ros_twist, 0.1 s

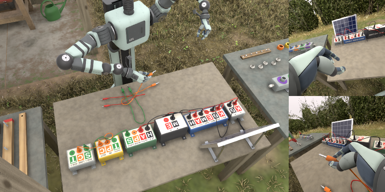R 396 -75 191, 1 88 -47, 100 0 1, 5, tips 14 25 104, 13 48 105, 6 37 53, -9 36 47. L 346 373 254, 6 -54 -84, -99 -12 0, 14, tips 13 -21 104, 13 -58 105, 5 -37 62, -8 -34 56. Base. Camera 1137 -600 1238, -49 32 -81, 55 83 0

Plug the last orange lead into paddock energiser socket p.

right_twist: {linear: {x: -0.015, y: -0.093, z: 0.212}, angular: {x: 0.45, y: 0.02, z: 0.18}}
right_gripper: {position: 0.000}
right_thumb: {thumb_x: 0.000, thumb_y: 0.000, thumb_z: 0.000}
right_index: {index_x: 0.000, index_y: 0.000, index_z: 0.000}
right_middle: {middle_x: 0.000, middle_y: 0.000, middle_z: 0.000}
right_ring: {ring_x: 0.000, ring_y: 0.000, ring_z: 0.000}
left_twist: {linear: {x: 0.000, y: 0.000, z: 0.000}, angular: {x: 0.00, y: 0.00, z: 0.00}}
left_gripper: {position: 0.014}
left_thumb: {thumb_x: 0.000, thumb_y: 0.000, thumb_z: 0.000}
left_index: {index_x: 0.000, index_y: 0.000, index_z: 0.000}
left_middle: {middle_x: 0.000, middle_y: 0.000, middle_z: 0.000}
left_ring: {ring_x: 0.000, ring_y: 0.000, ring_z: 0.000}
cmd_vel: {linear: {x: 0.000, y: 0.000}, angular: {z: 0.00}}
